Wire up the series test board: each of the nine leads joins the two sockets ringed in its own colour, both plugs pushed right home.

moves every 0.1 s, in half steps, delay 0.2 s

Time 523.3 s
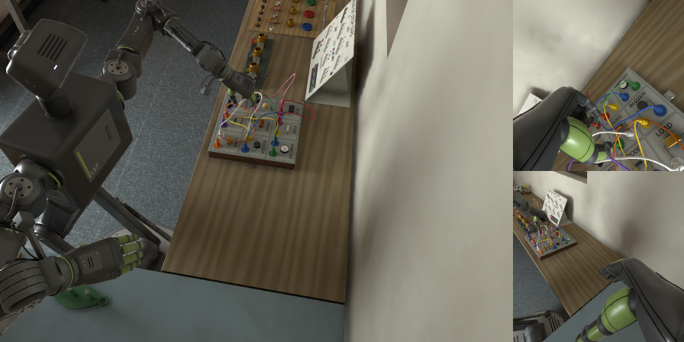C554 R426698343483587547594500534096t515488623i521606624m504606625r487607622l472604602e362712301 L493755510506597522403500526029t515483624i515423625m506456574r490460566l478461560e415705562

L489478493
L493488497
hold
hold
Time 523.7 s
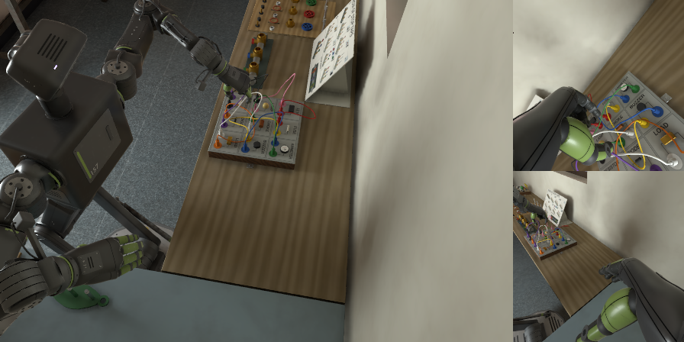C554 R426698343483587547594500534096t515488623i521606624m504606625r487607622l472604602e362712301 L491749508506597522403500526029t515483624i515423625m506456574r490460566l478461560e414705562

hold
hold
hold
hold
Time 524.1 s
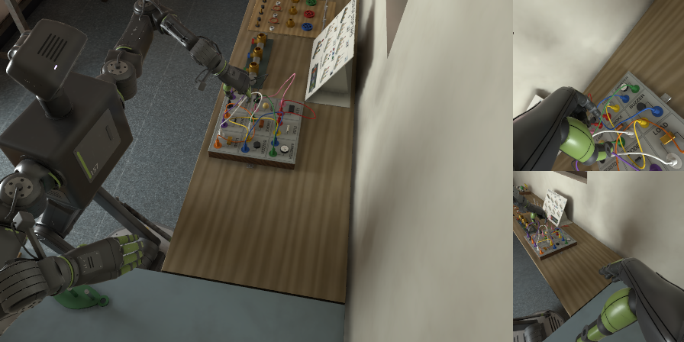C554 R426698343483587547594500534096t515488623i521606624m504606625r487607622l472604602e362712301 L490749508506597522403500526029t515483624i515423625m506456574r490460566l478461560e414705562

hold
hold
hold
hold
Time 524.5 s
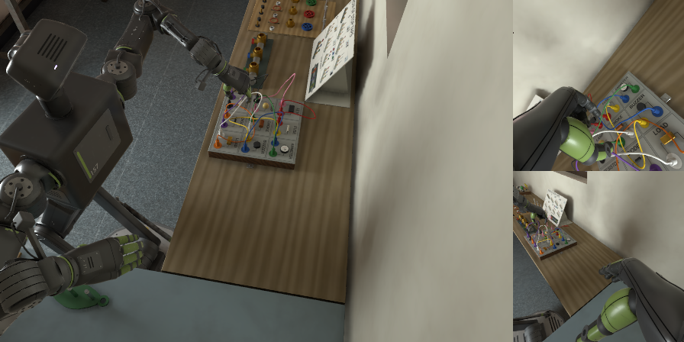C554 R426698343483587547594500534096t515488623i521606624m504606625r487607622l472604602e362712301 L491749508506597522403500526029t515483624i515423625m506456574r490460566l478461560e414705562

done
